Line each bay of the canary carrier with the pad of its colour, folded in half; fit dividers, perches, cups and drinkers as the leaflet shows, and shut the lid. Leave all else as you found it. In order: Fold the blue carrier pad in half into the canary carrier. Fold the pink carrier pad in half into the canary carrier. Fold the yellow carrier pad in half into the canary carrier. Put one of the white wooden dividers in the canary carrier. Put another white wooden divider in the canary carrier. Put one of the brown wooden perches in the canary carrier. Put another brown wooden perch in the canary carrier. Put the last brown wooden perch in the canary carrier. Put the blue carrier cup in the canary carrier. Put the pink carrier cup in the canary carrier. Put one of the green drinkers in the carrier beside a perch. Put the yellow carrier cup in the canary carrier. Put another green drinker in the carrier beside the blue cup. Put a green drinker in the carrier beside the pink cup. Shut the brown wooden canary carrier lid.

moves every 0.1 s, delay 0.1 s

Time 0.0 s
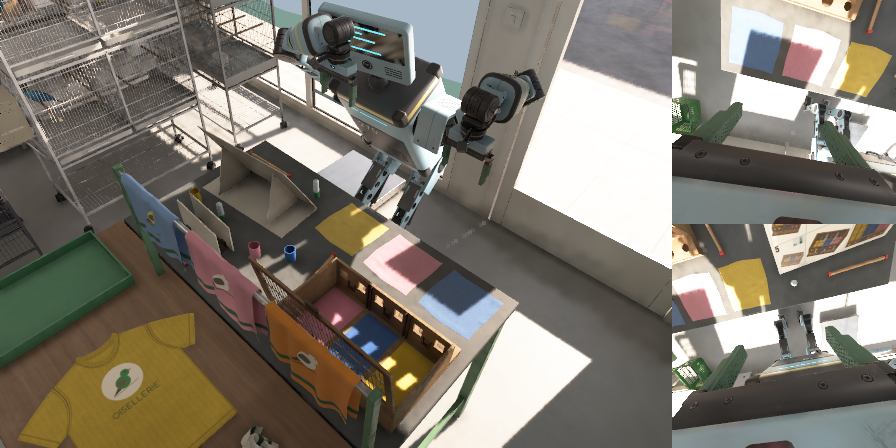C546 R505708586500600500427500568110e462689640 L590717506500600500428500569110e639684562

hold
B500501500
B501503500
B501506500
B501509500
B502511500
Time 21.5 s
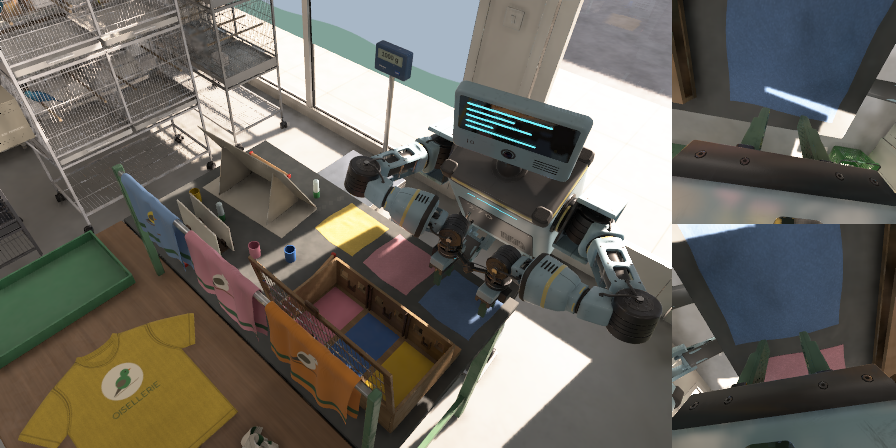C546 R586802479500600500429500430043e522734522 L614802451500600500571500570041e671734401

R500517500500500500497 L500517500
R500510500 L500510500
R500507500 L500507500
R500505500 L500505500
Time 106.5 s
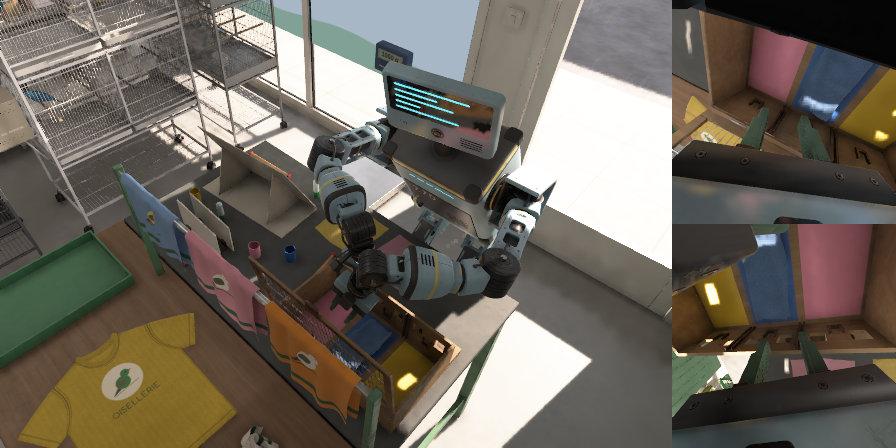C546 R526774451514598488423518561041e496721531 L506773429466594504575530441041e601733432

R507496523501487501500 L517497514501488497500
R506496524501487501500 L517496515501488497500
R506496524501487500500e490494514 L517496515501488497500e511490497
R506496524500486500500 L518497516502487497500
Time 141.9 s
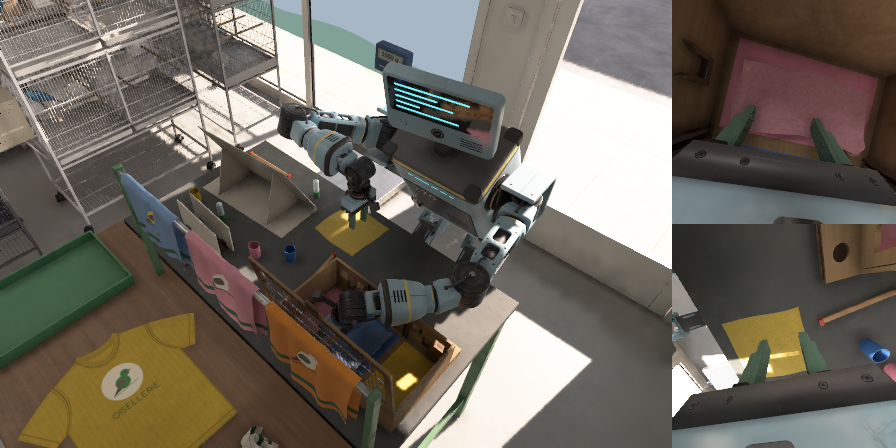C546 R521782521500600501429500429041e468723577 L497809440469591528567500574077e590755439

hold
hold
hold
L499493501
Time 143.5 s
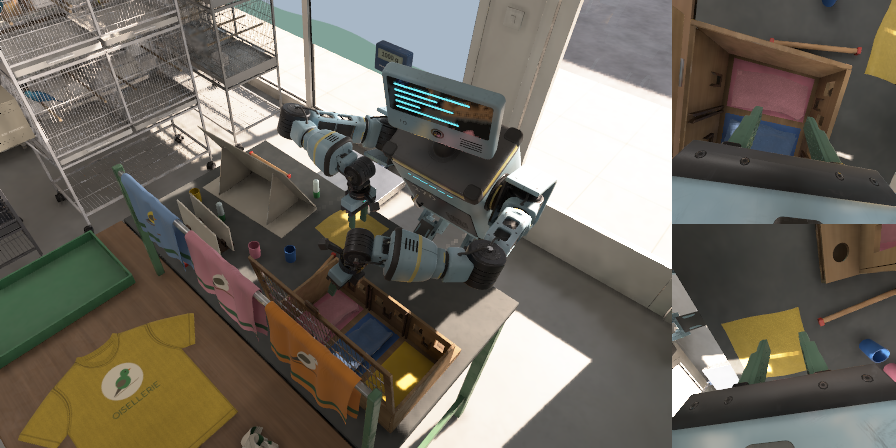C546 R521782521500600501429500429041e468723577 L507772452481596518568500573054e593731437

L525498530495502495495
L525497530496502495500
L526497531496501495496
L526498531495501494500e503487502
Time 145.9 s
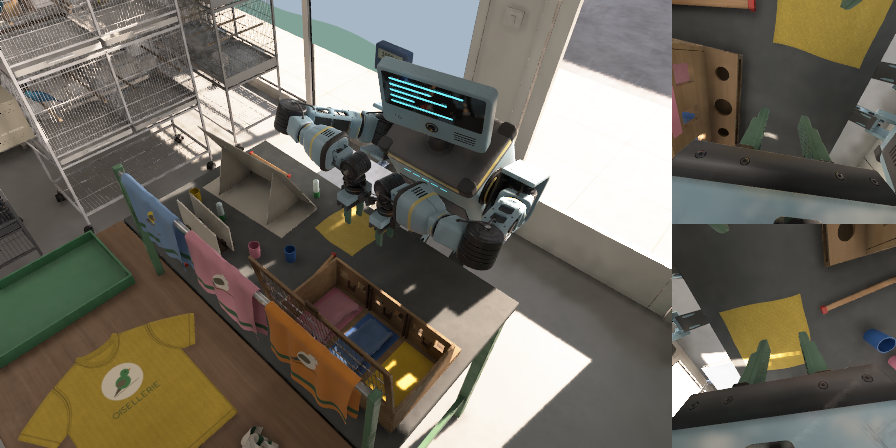C546 R517782528500600501429500429041e465722584 L541782505500600501571500571042e591722444

B488468500
B488467500
B489469500
B490472500
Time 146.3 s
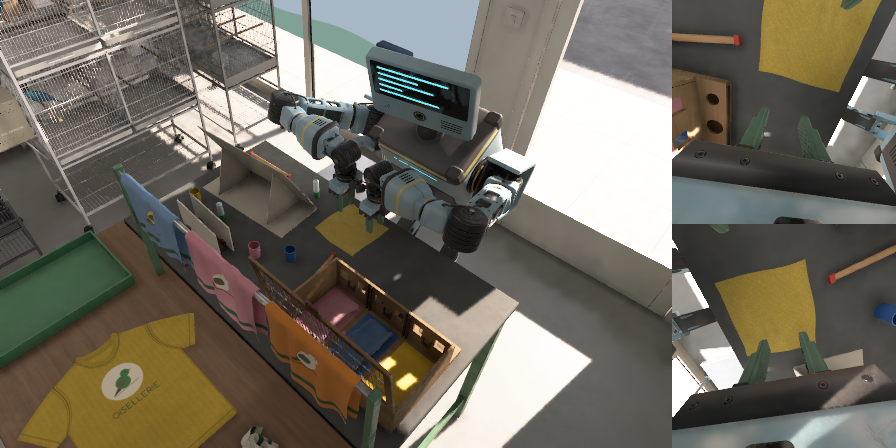C546 R510782542500600501429500429041e459722597 L534782519500600500571500571042e585722458

B491476500
B493481500
B495487500
hold
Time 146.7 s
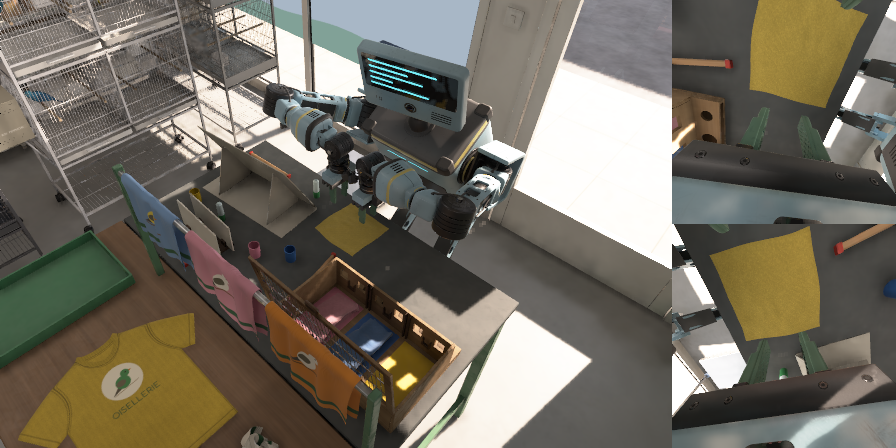C546 R505782552500600500429500429041e453722608 L529782528500600500571500571042e579722468

hold
hold
hold
hold
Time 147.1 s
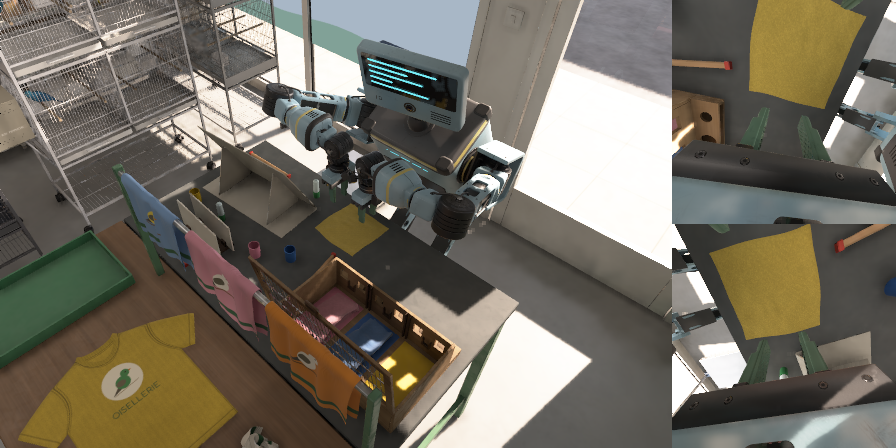C546 R505782552500600501429500429041e453722609 L529782528500600501571500571042e579722470

R500507502 L500507502
R501514502 L501514502
R500521502 L501521503
R500526504 L500526504
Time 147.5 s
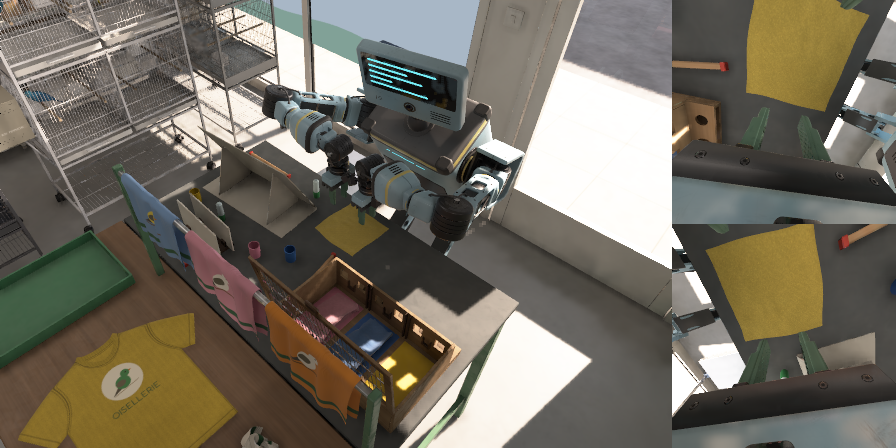C546 R505786553500600501429500429041e452724609 L529786529500600501571500571042e578724470

R501529505 L501528505
R501528504 L501528505
R501528503e499513496 L501528504e492513502
R500527502e499512497 L501527503e495510503
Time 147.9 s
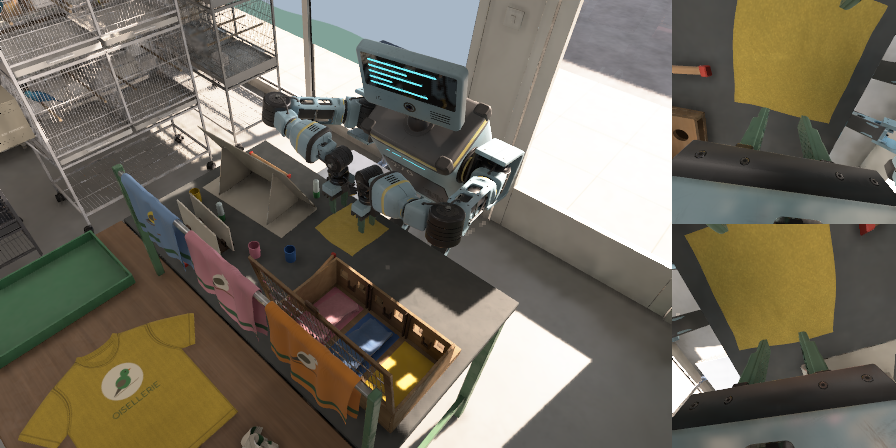C546 R506799555500600501429501429041e451731608 L529799531500600501571499571042e575731470

R500521501 L501521502500499500500
R500516501 L500516501
R500512501 L500512500
R500511500 L500511500
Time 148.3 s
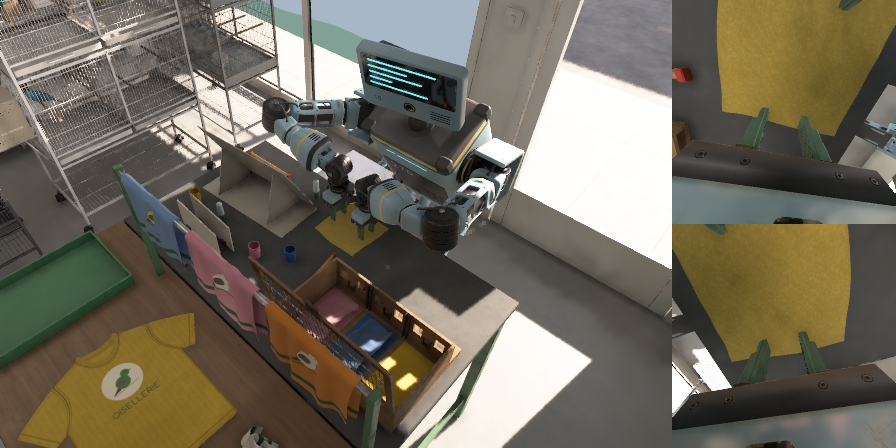C546 R506808555500600501429501429041e450736607 L530808532500600501570499571042e573735471

R500509499 L500509500
R500507500 L500507500
R500505500 L500506500
R500504500 L500504500
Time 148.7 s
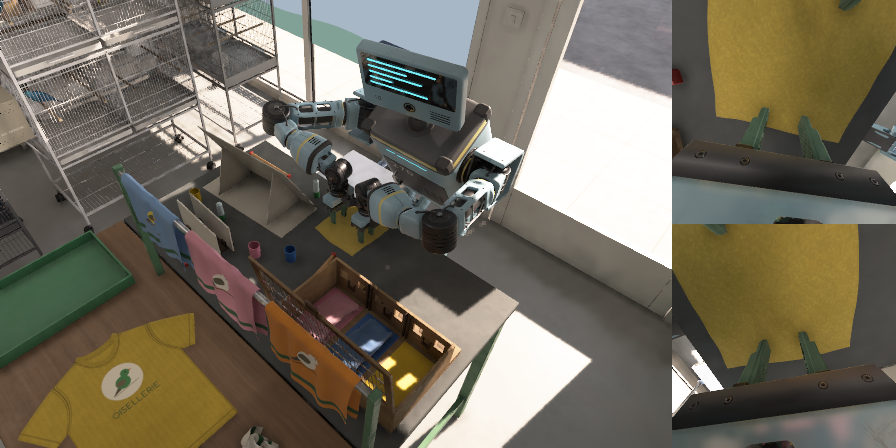C546 R506811555500600501429500429041e450739606 L530811532500600501570499571042e573738471

R500503500 L500503500
R500503500 L500502500
L500502500500500500497
R500503500500500500490 L500502500500500500490
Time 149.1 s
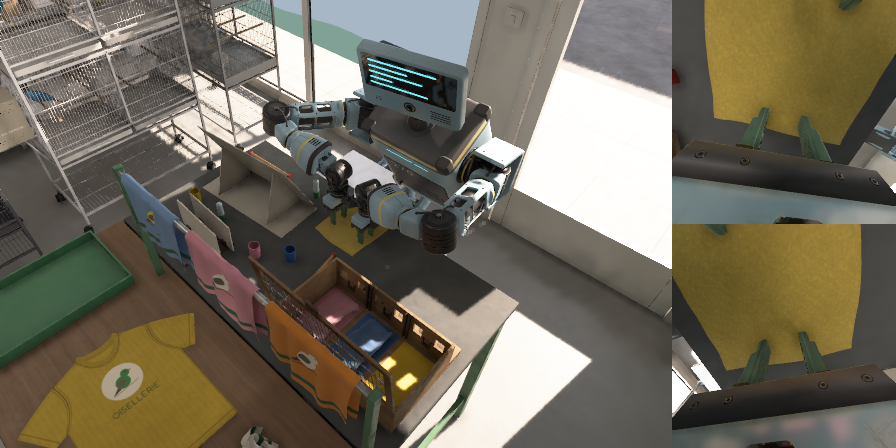C546 R506812555500600500429500429041e450739606 L530812532500600500570500571042e573738471

R500503500500500500490 L500502500500500500490
R500503500500500500490 L500502500500500500490
R500503500500500500490 L500502499500500500490
R499503500500500500490 L500502499500500500490
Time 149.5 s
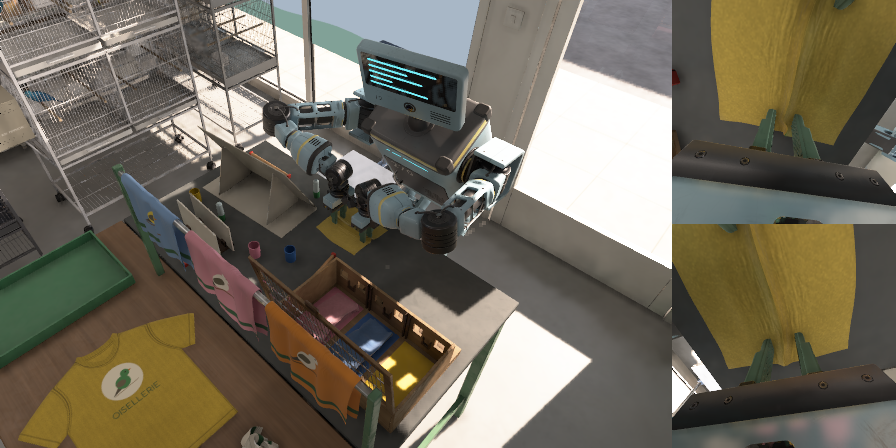C546 R506812555500600500429500429025e450739606 L530812532500600500570500571021e573738471

R499503500500500500490 L500502499500500500490
R499503500500500500490 L500502499500500500493
R499503500500500500493 L499502499500500500494
R499503500500500500494 L499502499
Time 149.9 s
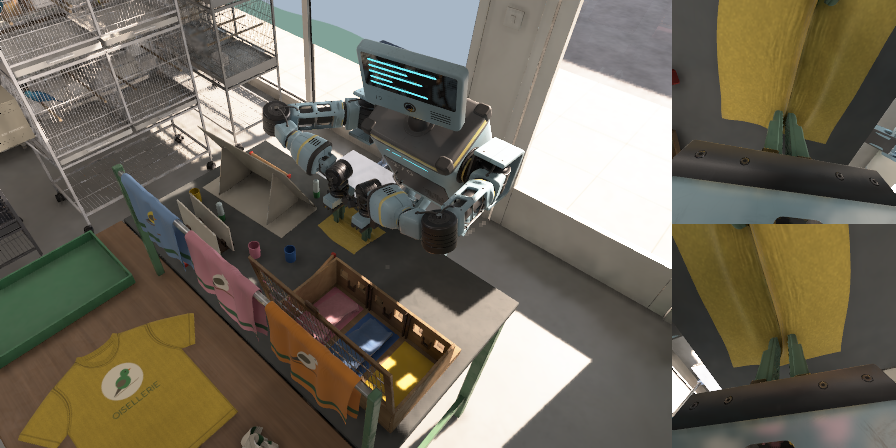C546 R506812555500600500429500429007e450739606 L530812532500600500570500571004e573738471

hold
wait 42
R500499499 L499498500500501500500
R500494498 L499494500
R500488499500500500495 L499488500500501500495
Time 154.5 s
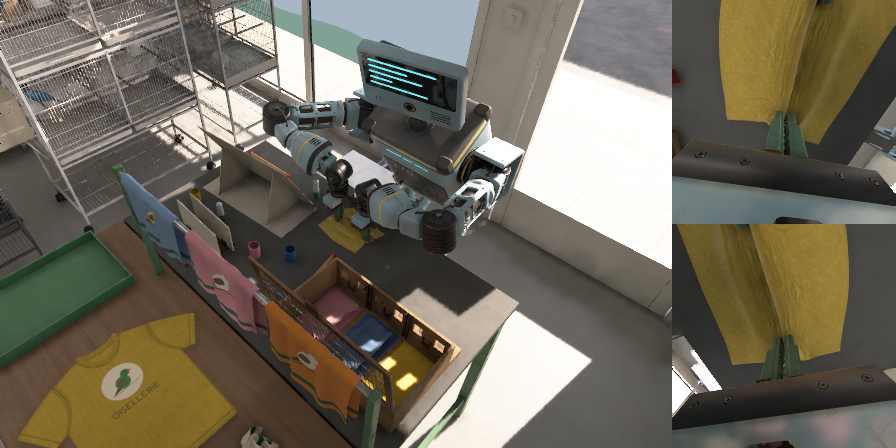C546 R506812555500600500429500429004e450739606 L530812532500600500570500571003e573738471

R501484500 L500483500
R501481500e501485501 L501481500
R500479499 L500479500
R500478499 L500479499
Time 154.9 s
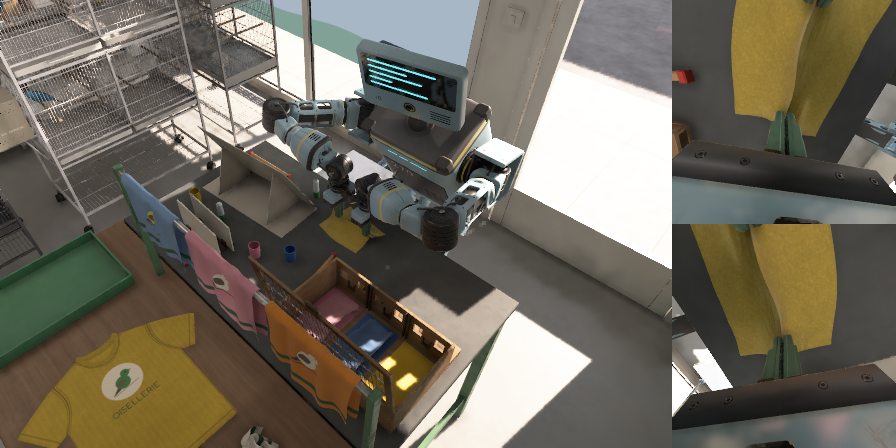C546 R506807555500600500429500429002e451735607 L529806532500600500571500571002e574734471

R500478499 L500478499
R500478499 L500478499
R500479498 L501479498e505485500
R501479498 L501479498
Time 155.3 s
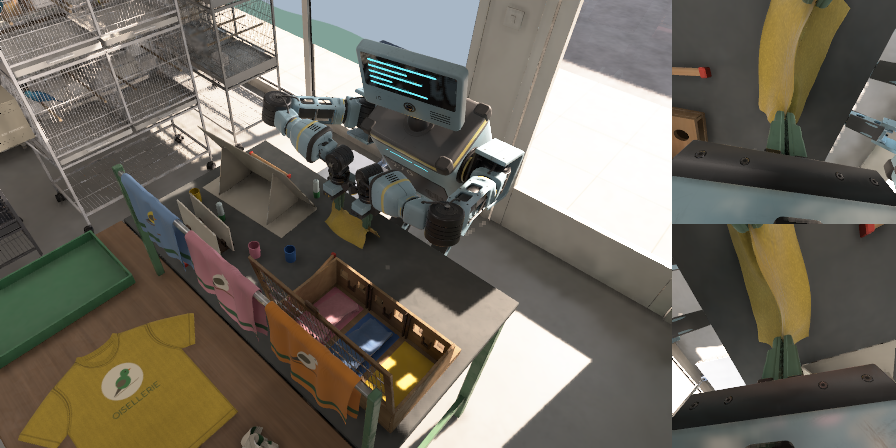C546 R506796554500600500429500429002e451730608 L529796532500600500571500571002e575730470

R501479498 L501478498
R501479497 L501478497
R502479496500499500500e504486498 L502479497
R502479494e504484498 L503480495500499500500
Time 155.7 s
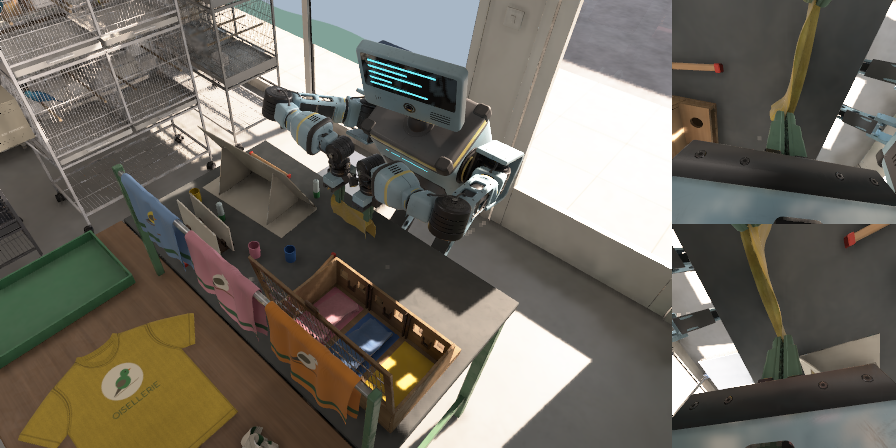C546 R506786553500600500429500429002e452725608 L530786531500600500571500571002e578724470

R503481493500499500500 L504481494
R504481492500499501500 L504481493500499500500
R504480491499499501500 L505480493500499499500
R503480492 L505480493
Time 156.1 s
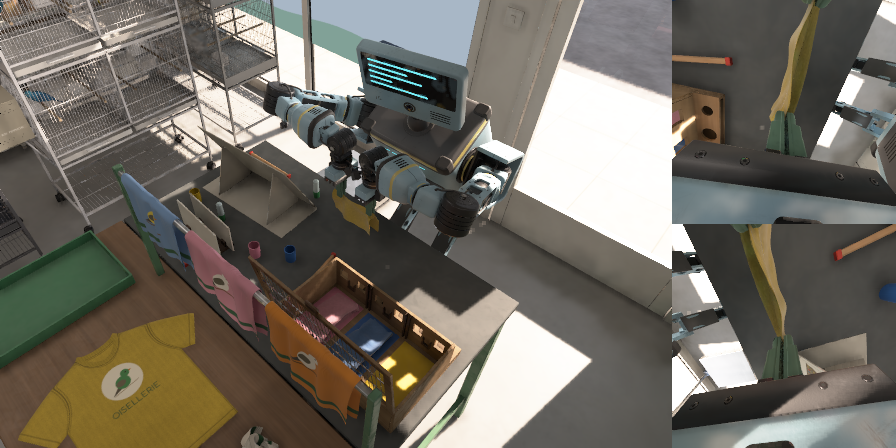C546 R508777550499600500430500428002e454719606 L531777528500600500570500572002e581719469

R503480492499498500500 L505480493500499500500
R504481491 L505481493500498500500
R504481491 L505480492
R504481491500499500500 L505480492500499500500e511489499
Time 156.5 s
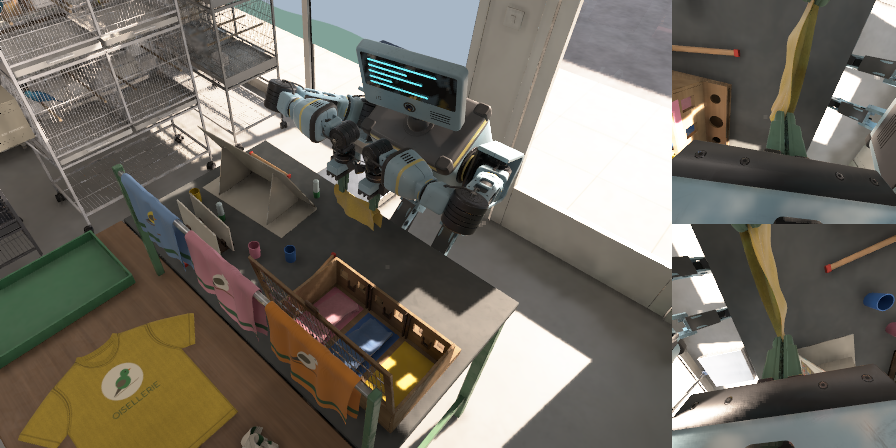C546 R509768547499600499432498427002e456715603 L534768525500600500568500573002e586716468

R504481492500498501500 L504481493500499500500e511489499
R503482493 L504482494500499500500
R503484493499499500500 L504484494500499500500
R502487494 L503488495500499500500
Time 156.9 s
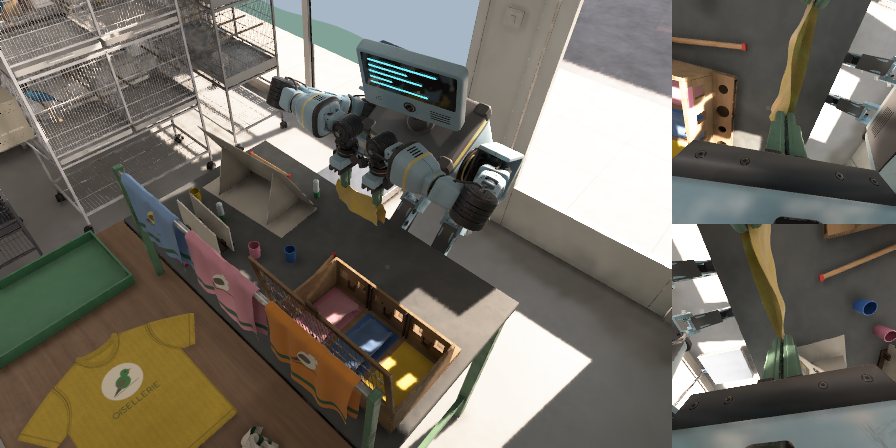C546 R511760543498600499433498426002e459711600 L536760522500600500567500574002e590712468

R501491496500499500500e504493498 L502491497
R501496498 L501496498
L500499499
hold
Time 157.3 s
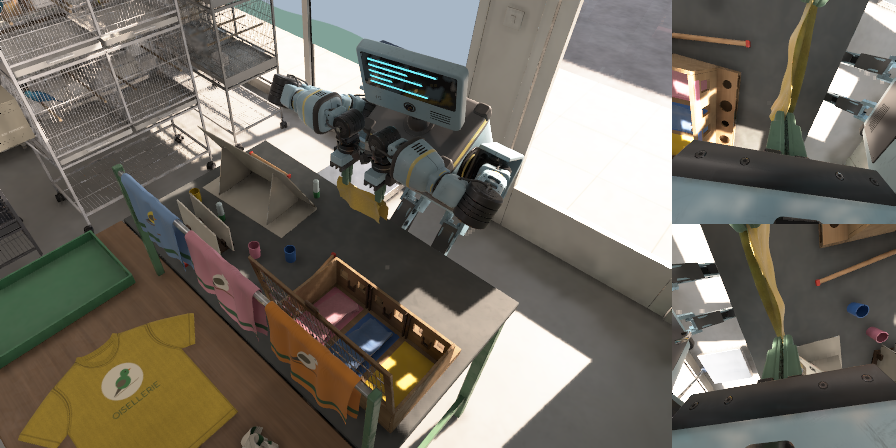C546 R512756541498600499434498425002e461708599 L537756520500600500567500575002e592710467

hold
hold
hold
hold
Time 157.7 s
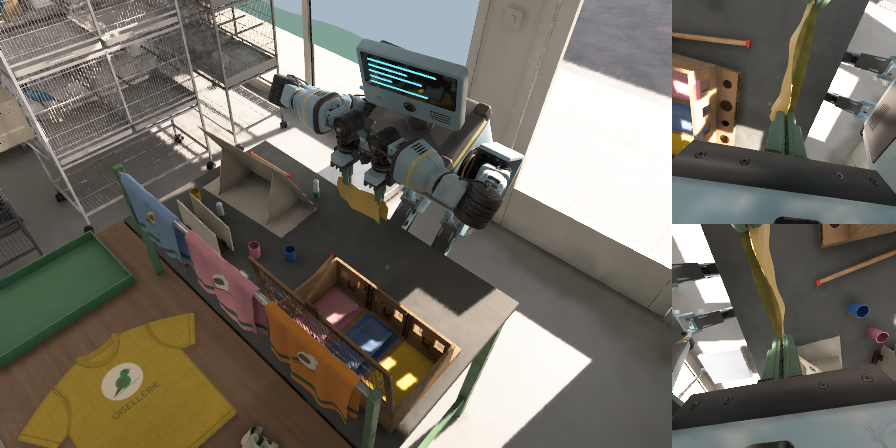C546 R512756541498600499434498425002e461708599 L537756520500600500567500575002e592710467

hold
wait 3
B501502501
B503506505
R500500499 B507512511
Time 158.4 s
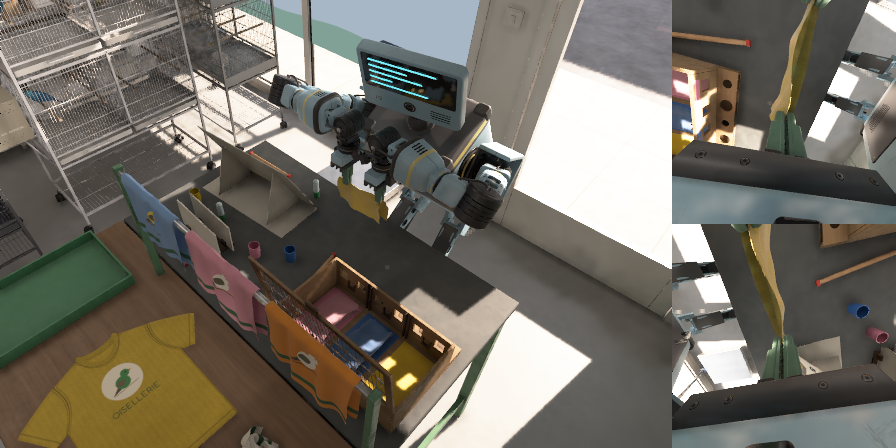C546 R512756541498600498434498425002e461708599 L537756520500600500566500575002e592710467

B511518516
B514523520
B516527524
B517531527
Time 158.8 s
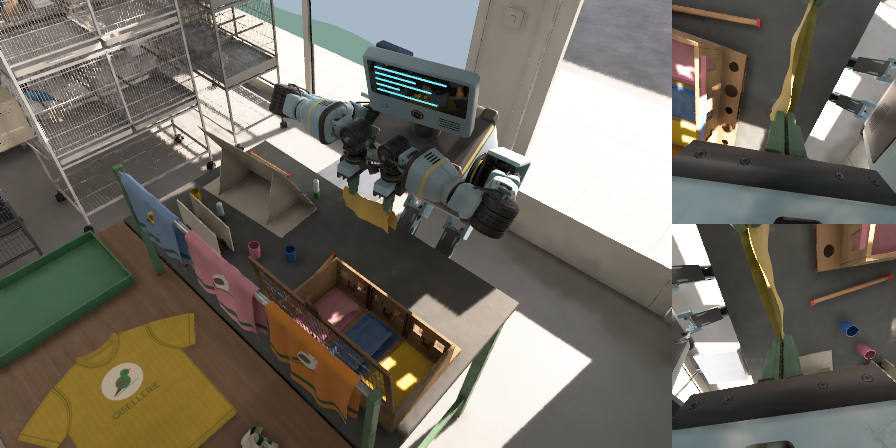C546 R518756527498600498438498421002e463708585 L544756507500600500562500578002e600710459

B519534530
B520535532
B520535532
B520534530
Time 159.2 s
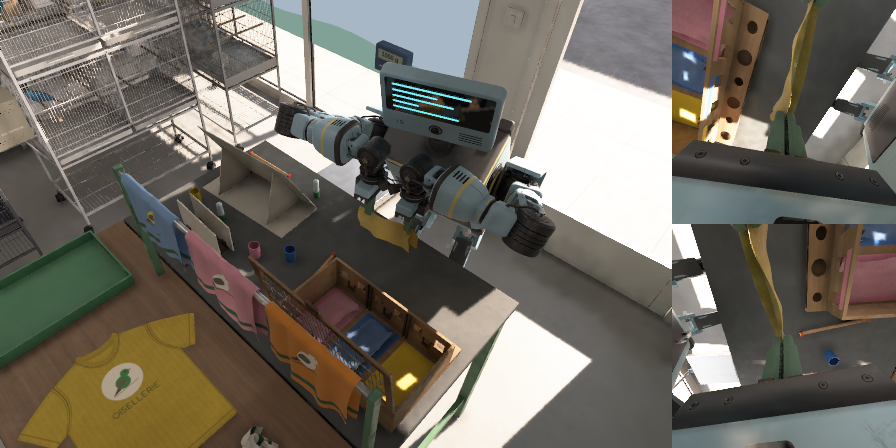C546 R528756507498600498445498417002e470708557 L555756490500600500556500583002e618710445

B519532528
B517529526
B515526523
B511521518
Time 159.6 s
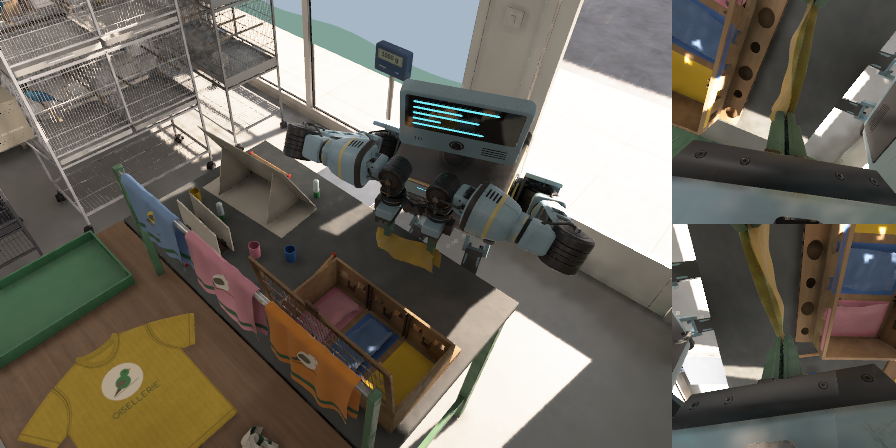C546 R542756484499600498453498412002e478708531 L571756469500600500548500588002e636710432

B508515514
B505509509
hold
hold
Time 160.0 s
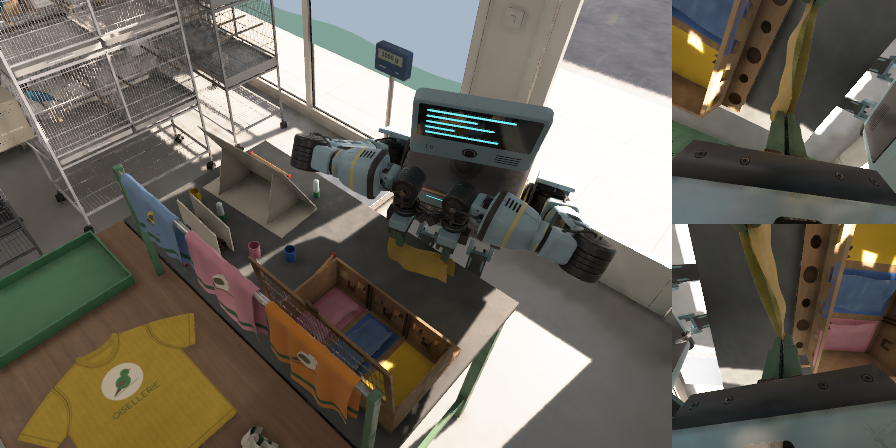C546 R549756476499600498457498410002e484708518 L578756462500600500544500590002e645710426

hold
L500500500500499500500
hold
hold
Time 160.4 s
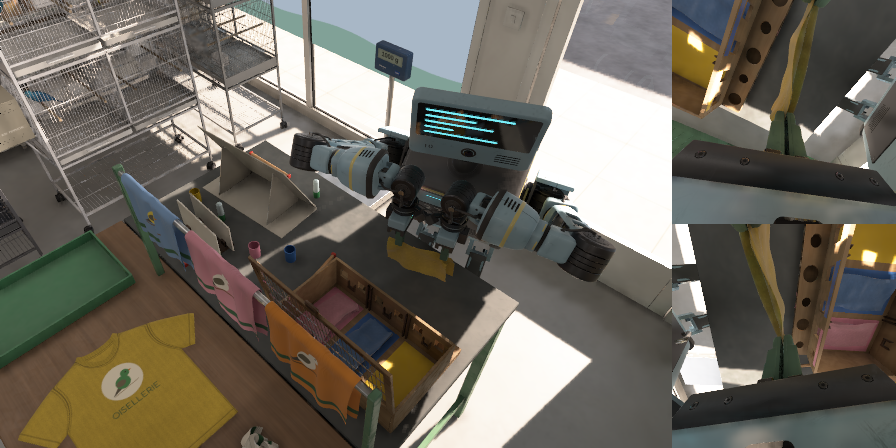C546 R548756476499600498456498410002e484708518 L578756463500600500544500590002e645710426

hold
hold
hold
hold
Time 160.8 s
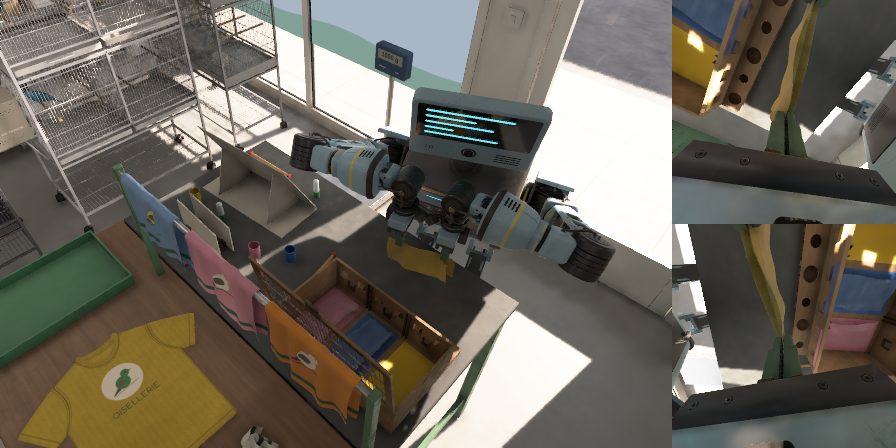C546 R548756476499600498456498410002e484708518 L578756462500600500544500590002e645710426

hold
hold
hold
hold
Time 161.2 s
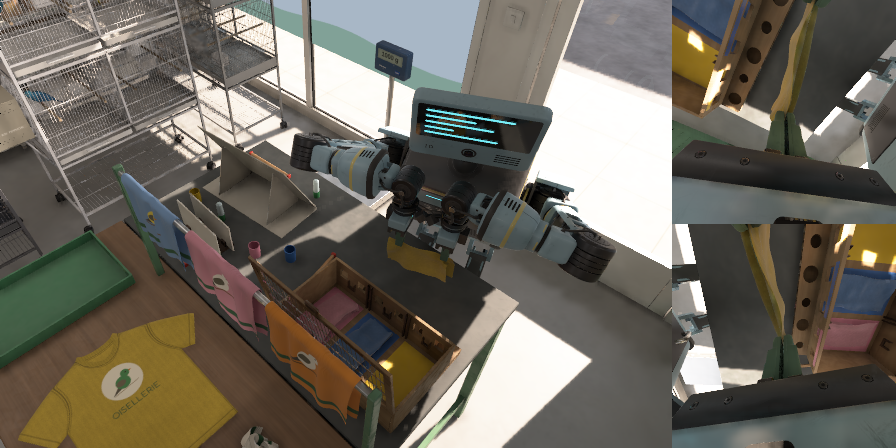C546 R548756476499600498456498410002e484708518 L578756462500600500544500590002e645710426

hold
hold
hold
hold
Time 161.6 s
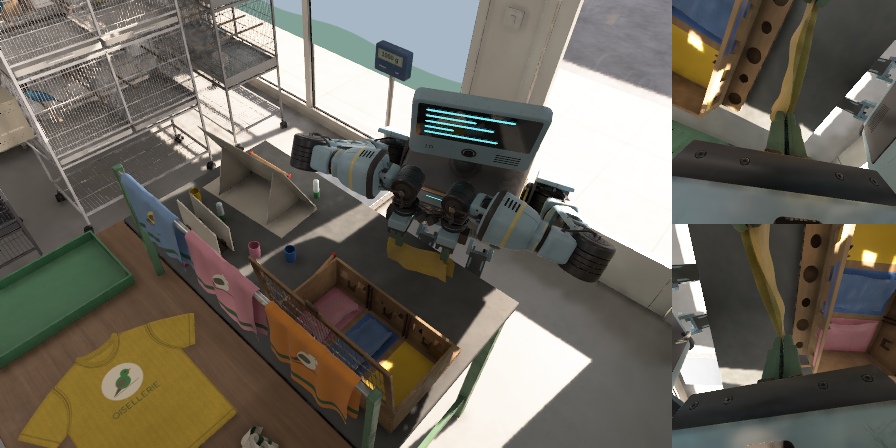C546 R548756476499600498456498410002e484708518 L578756462500600500544500590002e645710426

hold
hold
R499500494499497501500 L500500496500497500500
R497500486497494501500 L500500491500494500500
